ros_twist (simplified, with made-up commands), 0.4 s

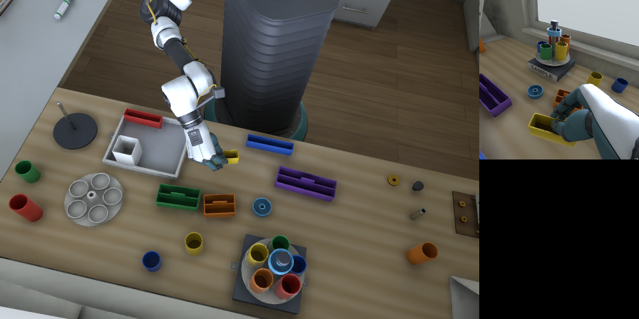R 512 -416 860, 17 48 -86, 95 -30 1, 0, tips 15 41 124, 23 53 125, 6 53 125, -10 43 56, -22 42 51. Base. Camera 932 -610 1737, -41 24 -88, 37 93 8

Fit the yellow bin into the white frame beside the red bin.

twist: {linear: {x: -0.001, y: 0.000, z: 0.001}, angular: {x: 0.00, y: 0.00, z: 0.00}}
gripper: {position: 0.000}
thumb: {thumb_x: 0.000, thumb_y: 0.000, thumb_z: 0.000}
index: {index_x: 0.000, index_y: 0.000, index_z: 0.000}
middle: {middle_x: 0.000, middle_y: 0.000, middle_z: 0.000}
ring: {ring_x: 0.000, ring_y: 0.000, ring_z: 0.000}
little: {little_x: 0.000, little_y: 0.000, little_z: 0.000}
cmd_vel: {linear: {x: -0.120, y: -0.041}, angular: {z: -0.531}}
